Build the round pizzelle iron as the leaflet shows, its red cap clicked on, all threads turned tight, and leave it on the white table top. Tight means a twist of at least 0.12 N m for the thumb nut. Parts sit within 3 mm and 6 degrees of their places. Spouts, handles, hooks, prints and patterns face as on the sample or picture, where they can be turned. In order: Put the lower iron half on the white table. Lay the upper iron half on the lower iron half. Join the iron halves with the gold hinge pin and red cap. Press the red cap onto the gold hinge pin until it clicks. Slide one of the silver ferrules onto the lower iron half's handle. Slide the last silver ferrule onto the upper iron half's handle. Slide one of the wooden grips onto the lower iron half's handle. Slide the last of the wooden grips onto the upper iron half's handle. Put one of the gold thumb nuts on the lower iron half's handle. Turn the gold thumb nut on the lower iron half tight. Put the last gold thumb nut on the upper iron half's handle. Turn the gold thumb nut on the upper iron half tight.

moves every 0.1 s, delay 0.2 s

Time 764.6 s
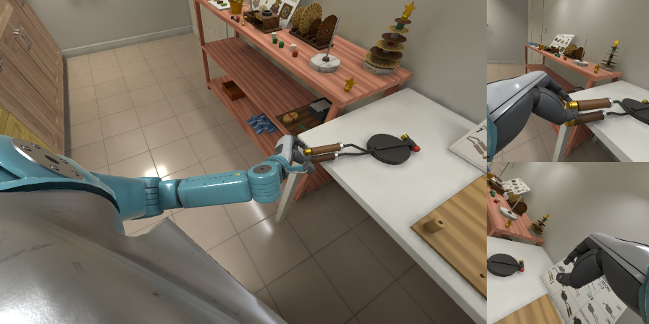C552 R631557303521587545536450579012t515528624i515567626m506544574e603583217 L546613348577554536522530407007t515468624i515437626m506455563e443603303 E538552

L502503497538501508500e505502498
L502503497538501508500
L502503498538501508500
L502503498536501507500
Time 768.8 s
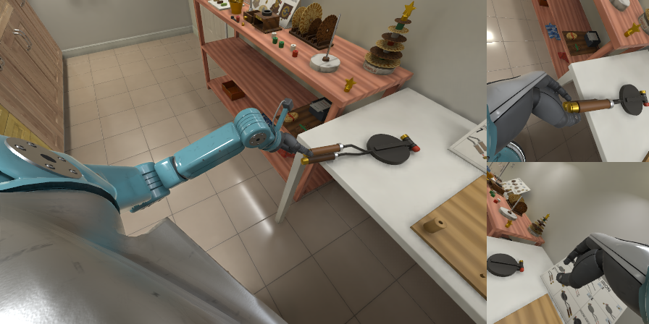C552 R631557303521587545536450579012t515528624i515567626m506544574e603583217 L545614348590539479516427434019t516477624i515429626m506457574e443599310 E538552

hold
L500500499
L500501499500500500500
L500501500
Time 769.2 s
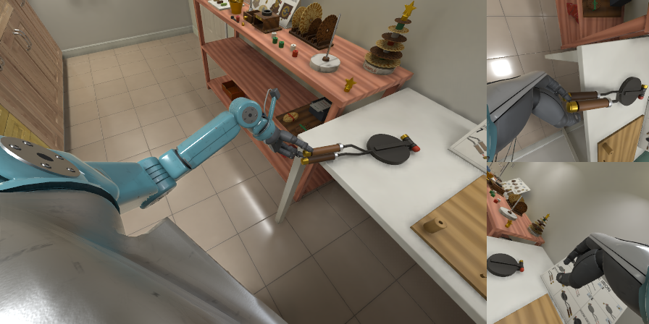C552 R631557303521587545536450579012t515528624i515567626m506544574e603583217 L545613348592519467507406467019t516477624i515429626m506457574e447598312 E538552

L500500500
hold
Lt500495500i500507500
L499500500500502501500
L499500500501502502500t500495500i500507499
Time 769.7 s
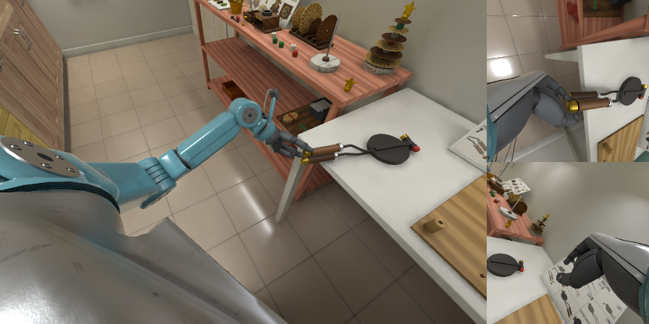C552 R631557303521587545536450579012t515528624i515567626m506544574e603583217 L545613348592519467507406467018t516477624i515429626m506457574e446598312 E538552

L500500500503501502500t499496500i500506499
L500499500515500504500t500496500i500502500
L500497499535500508500t500499499i500502499
L501497497549501510500t501494498i501507498m500500499
